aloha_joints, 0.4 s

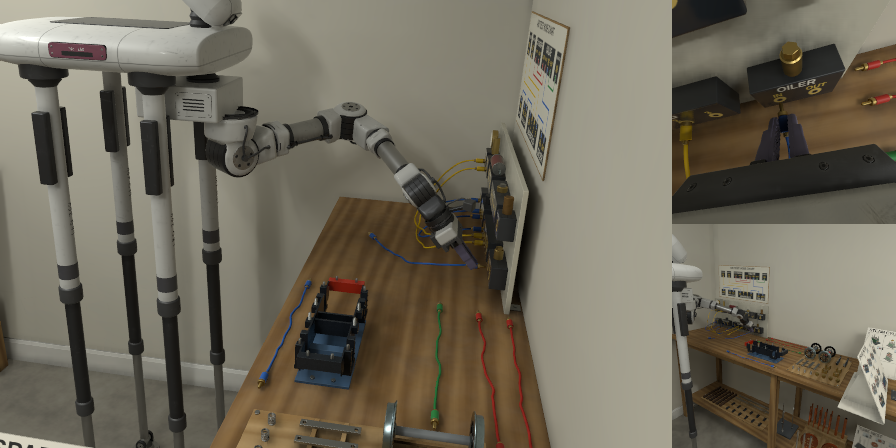R joints -49 99 103 109 126 57 -74, 857 -31 68, 64 -1 -77, -2 -100 0, 12. Torso joints 685. Base. Camera 740 -1475 717, -14 92 -37, 98 17 4
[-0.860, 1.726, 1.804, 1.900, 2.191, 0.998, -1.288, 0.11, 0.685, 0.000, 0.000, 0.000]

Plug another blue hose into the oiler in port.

[-0.827, 1.715, 1.804, 1.826, 2.170, 0.981, -1.246, 0.00, 0.685, 0.000, 0.000, 0.000]
